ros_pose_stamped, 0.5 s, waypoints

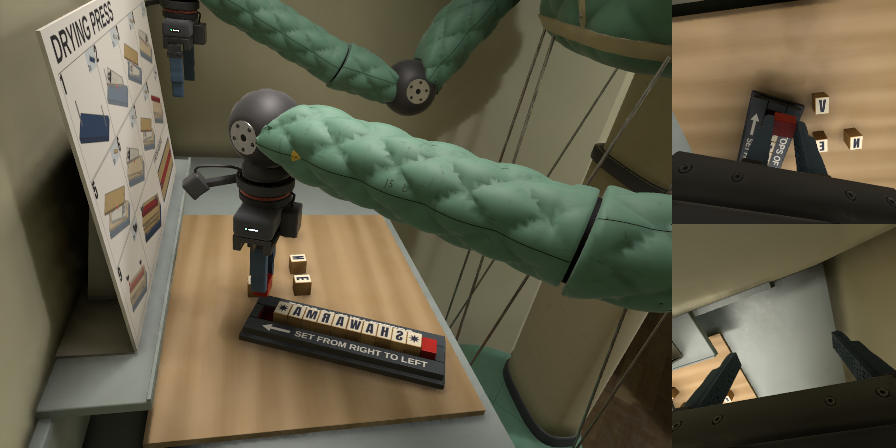R 851 -122 213, 0 0 -100, 0 -100 0, 110. L 672 338 89, 0 0 -100, -23 -97 0, 25. Camera 662 858 487, -13 -85 -51, -99 9 11
right_pose: {position: {x: 0.8512, y: -0.1218, z: 0.2133}, orientation: {x: 1.000, y: 0.000, z: -0.001, w: 0.001}}
right_gripper: {position: 0.1100}
left_pose: {position: {x: 0.6722, y: 0.3384, z: 0.0885}, orientation: {x: -0.993, y: 0.116, z: 0.001, w: 0.001}}
left_gripper: {position: 0.0248}

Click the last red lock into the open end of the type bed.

right_pose: {position: {x: 0.8517, y: -0.1218, z: 0.2130}, orientation: {x: 1.000, y: 0.000, z: -0.001, w: 0.001}}
left_pose: {position: {x: 0.6667, y: 0.3525, z: 0.0836}, orientation: {x: -0.989, y: 0.151, z: 0.000, w: 0.004}}
left_gripper: {position: 0.0008}
